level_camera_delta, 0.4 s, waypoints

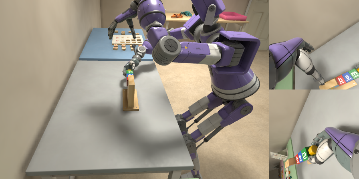R -11 542 1074, 7 0 -100, -75 66 -5, 38, tips 14 21 124, 23 73 126, 7 73 126, -10 40 66. L -49 274 930, 0 100 0, 100 0 6, 96, tips 15 12 123, 21 -106 124, 4 -106 125, -13 -107 122. Base. Camera 655, 2 53 85, 100 -4 0

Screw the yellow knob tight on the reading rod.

R500502500495500571490t501507500i500494500m500494500r500500500 L500500500 B500500500
